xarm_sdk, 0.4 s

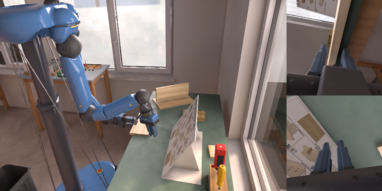R 418 -374 952, 19 -9 -98, -56 81 -18, 17. L 396 -22 807, 87 -50 0, 1 0 -100, 34. Base. Camera 147 -1243 1648, 23 86 -46, 96 -28 -6
right.set_servo_cartesian([417.9, -374.5, 952.4, -169.6, 5.9, -144.6])
right.set_gripper_position(155)
left.set_servo_cartesian([396.2, -21.5, 807.5, -89.8, 0.3, -120.1])
left.set_gripper_position(308)
base.move(0.0, 0.0, 0.0)

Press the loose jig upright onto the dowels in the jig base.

right.set_servo_cartesian([418.0, -374.6, 952.3, -169.6, 5.9, -144.6])
left.set_servo_cartesian([396.5, -21.6, 807.6, -89.8, 0.4, -120.0])
left.set_gripper_position(0)
base.move(-0.1, -0.1, 0.0)
